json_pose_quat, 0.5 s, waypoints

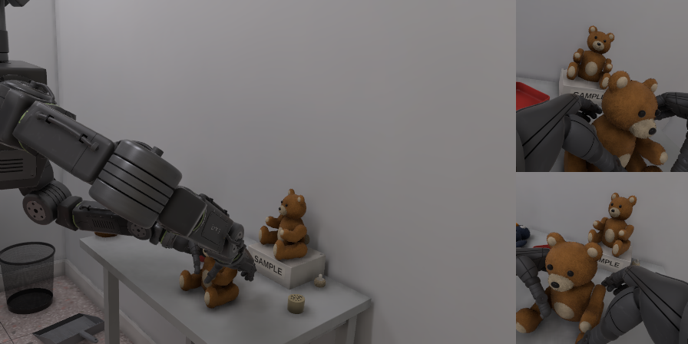R 456 -262 75, -8 50 -86, 99 12 -2, 81, tips 13 -8 104, 18 86 105, 3 87 106, -11 87 102, -23 83 88. L 466 -191 63, 8 -86 -49, -100 -9 -1, 81, tips 13 9 104, 18 -88 104, 4 -88 105, -10 -88 102, -23 -85 87. Base. Camera -42 -1082 562, 55 80 -25, 83 -55 6
{"right": {"position": [0.456, -0.262, 0.075], "rotation": [0.203, -0.643, -0.720, -0.167], "gripper": 0.081, "thumb": [0.013, -0.008, 0.104], "index": [0.018, 0.086, 0.105], "middle": [0.003, 0.087, 0.106], "ring": [-0.011, 0.087, 0.102], "little": [-0.023, 0.083, 0.088]}, "left": {"position": [0.466, -0.191, 0.063], "rotation": [0.337, 0.638, -0.584, 0.373], "gripper": 0.081, "thumb": [0.013, 0.009, 0.104], "index": [0.018, -0.088, 0.104], "middle": [0.004, -0.088, 0.105], "ring": [-0.010, -0.088, 0.102], "little": [-0.023, -0.085, 0.087]}, "base": [0.000, 0.000, 0.000]}

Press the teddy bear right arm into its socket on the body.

{"right": {"position": [0.459, -0.272, 0.096], "rotation": [0.196, -0.638, -0.725, -0.169], "middle": [0.003, 0.087, 0.105], "little": [-0.023, 0.085, 0.087]}, "left": {"position": [0.464, -0.171, 0.076], "ring": [-0.010, -0.088, 0.103], "little": [-0.023, -0.087, 0.087]}}
